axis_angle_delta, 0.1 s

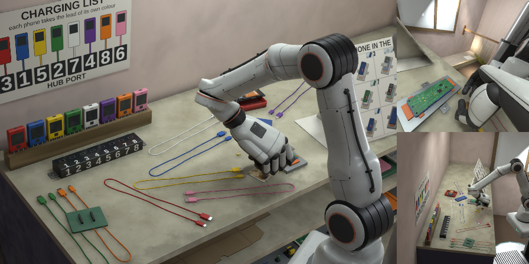R 384 -260 21, -6 -32 -94, -100 -3 8, 5, tips 24 47 155, 25 86 156, 9 61 105, -14 57 93, -31 55 84. Camera -144 1156 1139, 39 -72 -57, -85 -52 8

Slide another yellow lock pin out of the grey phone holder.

position: -0.8 0.0 -0.1; rotation: -0.26 -0.07 -0.96 9.3; gripper: 0.5; thumb: 0.0 0.0 -0.1; index: 0.0 0.0 0.0; middle: 0.0 0.0 0.0; ring: 0.0 0.0 0.0; little: 0.0 0.0 0.0
